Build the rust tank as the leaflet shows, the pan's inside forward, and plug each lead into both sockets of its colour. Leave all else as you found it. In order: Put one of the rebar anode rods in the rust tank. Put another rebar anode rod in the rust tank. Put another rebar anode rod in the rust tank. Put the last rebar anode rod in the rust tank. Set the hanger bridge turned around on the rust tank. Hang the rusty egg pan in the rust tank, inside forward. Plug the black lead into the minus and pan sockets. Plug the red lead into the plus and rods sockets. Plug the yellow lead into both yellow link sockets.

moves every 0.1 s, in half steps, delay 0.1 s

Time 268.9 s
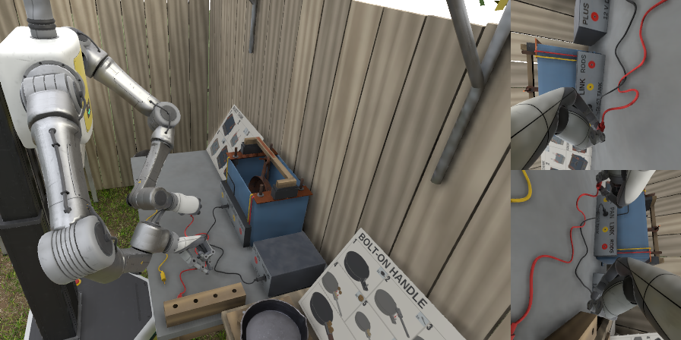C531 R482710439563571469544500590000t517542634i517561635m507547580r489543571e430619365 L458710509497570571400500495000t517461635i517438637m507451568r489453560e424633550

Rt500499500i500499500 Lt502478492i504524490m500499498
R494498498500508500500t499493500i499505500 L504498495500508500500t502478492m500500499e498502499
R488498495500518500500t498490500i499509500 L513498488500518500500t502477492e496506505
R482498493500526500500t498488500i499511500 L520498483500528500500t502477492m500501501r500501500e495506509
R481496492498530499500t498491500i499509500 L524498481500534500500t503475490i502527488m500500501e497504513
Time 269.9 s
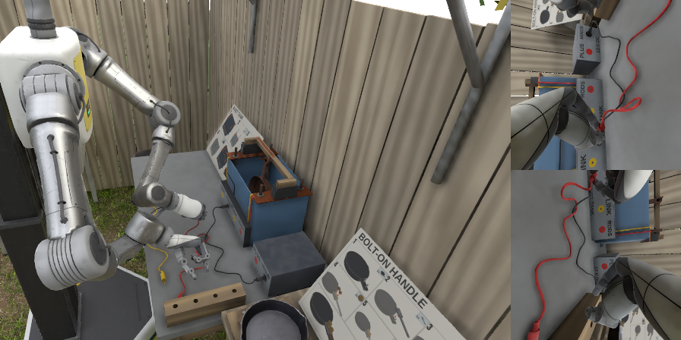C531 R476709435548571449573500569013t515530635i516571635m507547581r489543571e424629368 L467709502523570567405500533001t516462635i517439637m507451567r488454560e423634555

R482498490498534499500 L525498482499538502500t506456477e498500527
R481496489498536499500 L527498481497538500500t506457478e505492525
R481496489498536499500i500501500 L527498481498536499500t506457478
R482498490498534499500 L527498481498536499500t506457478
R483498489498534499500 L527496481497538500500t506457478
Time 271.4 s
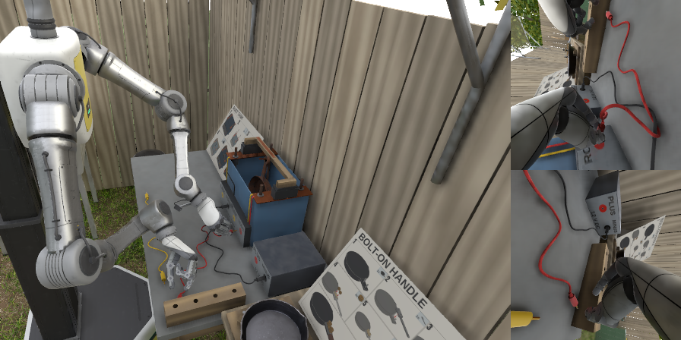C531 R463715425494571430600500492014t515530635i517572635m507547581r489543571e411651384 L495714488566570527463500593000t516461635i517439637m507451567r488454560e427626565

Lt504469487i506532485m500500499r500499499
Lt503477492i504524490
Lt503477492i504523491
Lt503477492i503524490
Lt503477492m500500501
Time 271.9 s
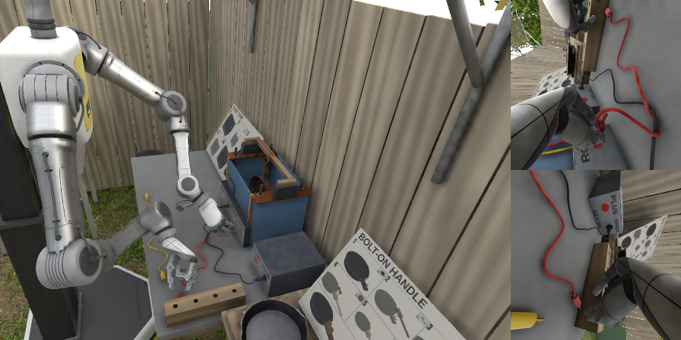C531 R463716425494571430600500492014t515530635i517572635m507547581r489543571e411652384 L496714489566571526463500593001t516462636i519439637m507451567r488453559e427627565

Lt503477492r500501501
Lt503477492
hold
hold
hold
R498512496
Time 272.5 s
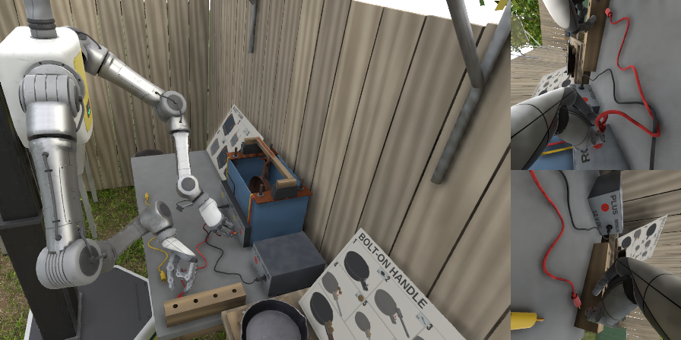C531 R463716425494571430600500492014t515530635i517572635m507547581r489543571e411652384 L496714489566571526463500593001t516462636i521439637m507451568r488454560e427627565

R498526493
R498534490500502500500
R498536490
R498532496 Lt506477492
R497522500 Lt506477492
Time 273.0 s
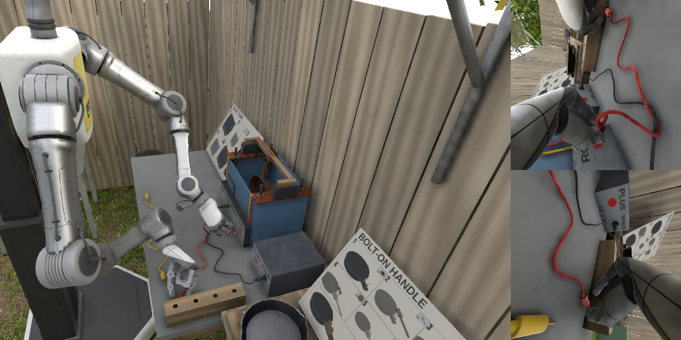C531 R463723423493571430600500491014t515530635i517572635m507547581r489543571e410653386 L496714489566571526463500593001t516462636i521439637m507451568r488454560e427627565

R499512502 Lt506477492
Lt506477492
R497502500 Lt507477492
Rt500500499 Lt507477492
Lt507477492
Lt508477492
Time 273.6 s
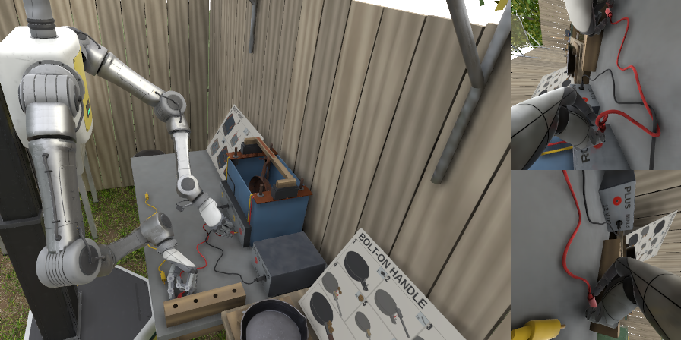C531 R463726423494571430600500491014t515529634i516571635m507547581r489543571e409654387 L496714489566571526463500593001t516462636i521439637m507451568r488454560e427627565

Lt508477492
Ri500502500 Lt508477492
Rt500502500i500498500 Lt509477492
Rt500503500i500496500 Lt509477491
Lt509477491
Rt501503500i501495500 Lt509477491
Rt501503501i501495500 Lt510477492
Ri501494500 Lt510477492
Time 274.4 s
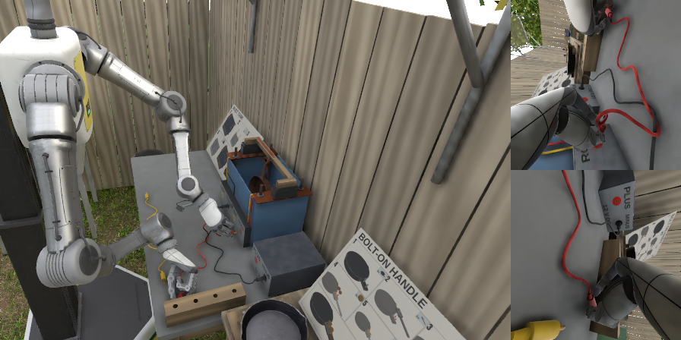C531 R463726423494571430600499491010t516533634i516570636m507547580r489543571e409654387 L496714489566571526463500593001t516462635i521439637m507451568r488454560e427627565

Rt501503500i501493499 Lt510477492
Rt501506500i501492499 Lt510477492
Ri501491499 Lt510477492
Rt501506500 Lt510477492
Rt501507499i501492499 Lt510477492
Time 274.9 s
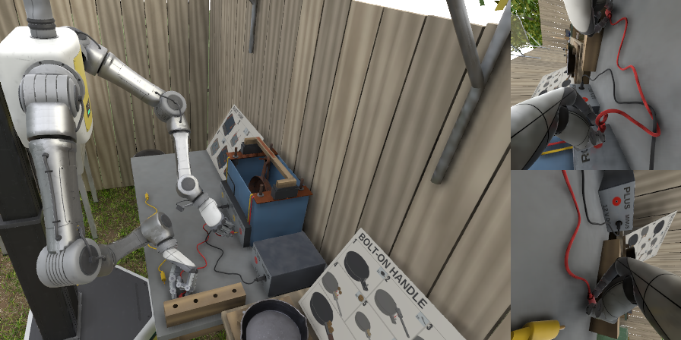C531 R463726423494571430600500491004t516536635i517565636m507547580r489543571e409654387 L496714489566571526463500593001t516462635i521439637m507451568r488454560e427627565

Rt501508499i501491499 Lt510477492
Rt501505499 Lt510477492
Rt502516495i503483494m500500499r500500499 Lt510477492
Rt504531487i506469485m500500496r500500497 Lt510477492
Rt506543478i509458475 Lt510477492
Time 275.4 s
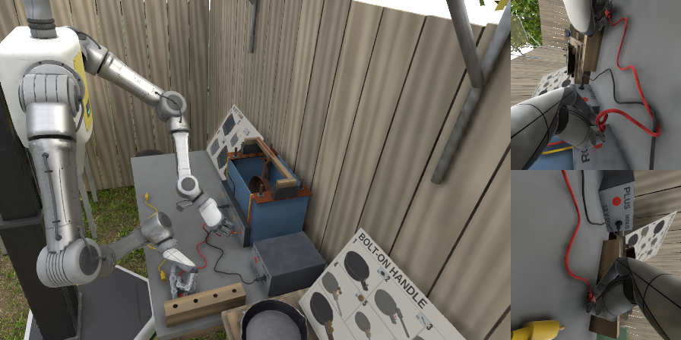C531 R463725423494571430600500491001t516538635i517563637m506547580r489543571e409654387 L496714489566571526463500593001t516462635i521439637m507451568r488454560e427627565

R494496500t506541478m500500497r500500497 Lt510477492
R493480505t506542478m500500497r500500497e507494495 Lt510477492
R497456510500498500500t505539480i508460477m500500497r500500497e511490491 Lt510477492
R499432517500496500500t503531486i506467484m500500497r500501497e513486488 Lt510477492
R502426520498490499500t502524491i504475489m500500497r500501497e517484486 Lt510477492
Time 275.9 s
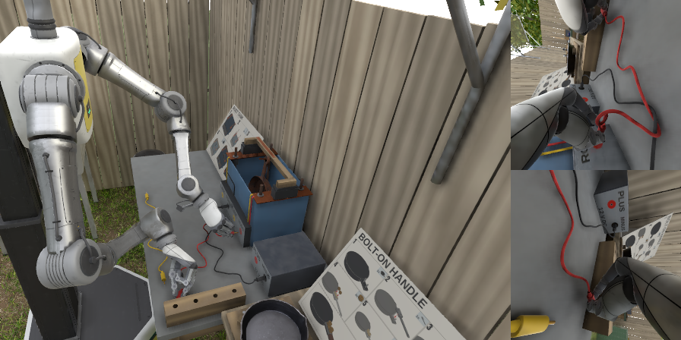C531 R463720424494571430600500492000t517540635i517562636m507547574r489544566e410653385 L496714489566571526463500593001t516462635i521439637m507451568r488454560e427627565

R507442522498478499500t503527489i505472487m500500497r500501497 Lt510477492
R516464521499468502500t504531487i505468484m500500497r500501497 Lt510477492
R519482518499464502500t504535484i504465481m500500497 Lt510477492
R520492517500464500500t505539481i507462479m500500497r500501498 Lt510477492
R521496515500462500500t506542478i509459476m500501498r500501499 Lt510476492
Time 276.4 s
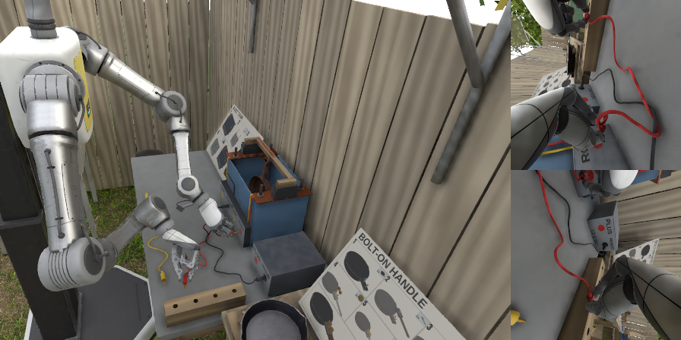C531 R467709429511571430599500516000t517539635i518561636m507548570r489545561e415647380 L496714489566571526463500593001t516462635i521439637m507451568r488454560e427627565

R521498515500462500500t506542478r500501499e528464476 Lt510476492
R520500514500462500500t506542478m500501499e528462476 Lt510476492
R521500515501462498500t506541478e525460477 Lt510477491
R522498514503462500500t506541478e524460478 Lt510477491
R522498514502462501500t506541478e525458477 Lt510477491
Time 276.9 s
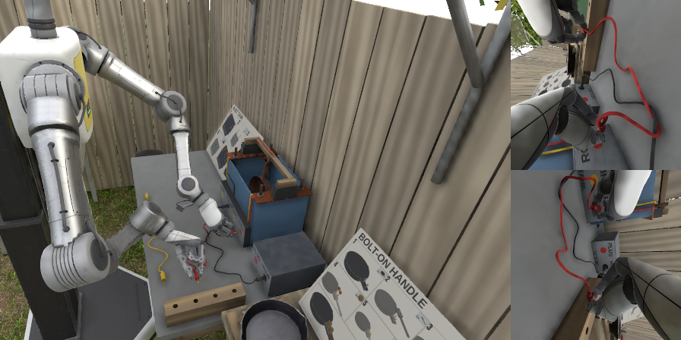C531 R474709434535570438587500549000t517539635i517562636m507549568r489546560e421638374 L496714489566571526463500593001t516462635i521439637m507451568r488454560e427627565

R522500514502462501500t506541479e525458479 Lt510477492
R522500514503462500500t506541479e524458481 Lt510477492
R521498512503462500500t506541479e524456481 Lt510477492
R521498512500462500500t506541479 Lt510477492
R522498514500462500500t506541479 Lt510477492
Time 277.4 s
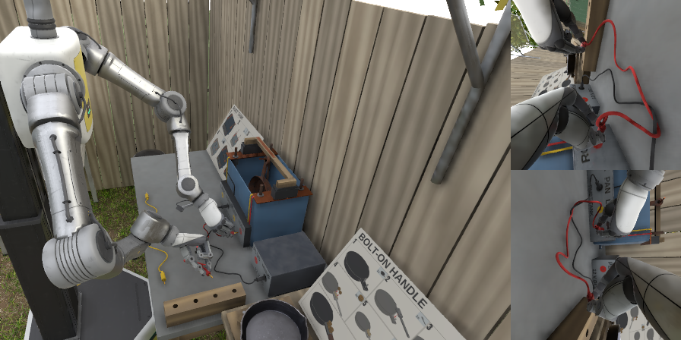C531 R481709438553570453566500575000t517540635i517562636m507549568r489546560e427628369 L496714489566571526463500593001t516462635i521439637m507451568r488454560e427627565

R522498514502462501500t506541479 Lt510477492
R524498512502462501500t506541479 Lt510476492
R524498512502462501500t506541479 Lt510476492
R525498514503460500500t506541479 Lt510476492
R524498512502460501500t506541479e521468497 Lt510477491
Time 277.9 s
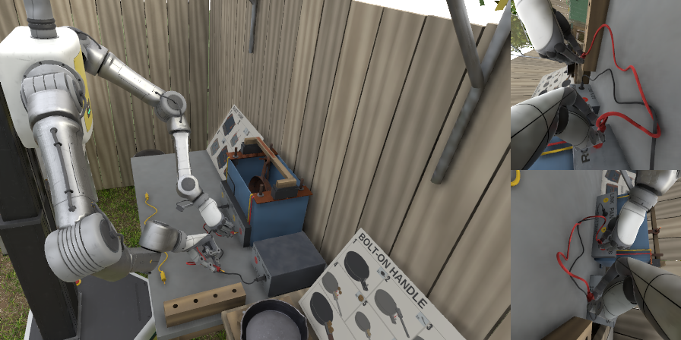C531 R488709442566570474537500593000t517540635i517562636m507549568r489546560e432618366 L496714489566571526463500593001t516462635i521439637m507451568r488454560e427627565

R525498511502462501500t506541479e523470498 Lt510477491
R525498514502462501500t506541479 Lt510477491
R525496514502462501500t506541479 Lt510477492
R525498514502462501500t506541479 Lt510477492
R525502511499462502500t506541479 Lt510477492
